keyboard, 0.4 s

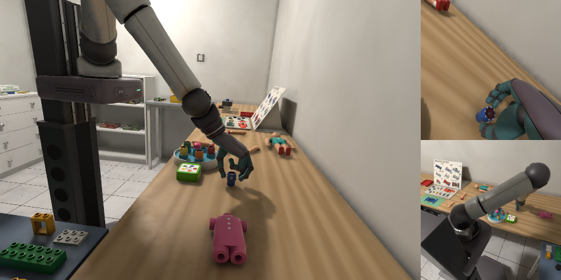R 81 280 582, 0 100 0, 100 0 -7, 36, tips 15 23 124, 24 74 125, 6 74 125, -10 40 65, -21 39 59. Base. Camera 1116, 2 29 96, 100 -6 0

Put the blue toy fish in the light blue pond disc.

> z2 thumb 0 -3 0 index 0 -1 1 middle 1 0 0 ring 0 -1 1
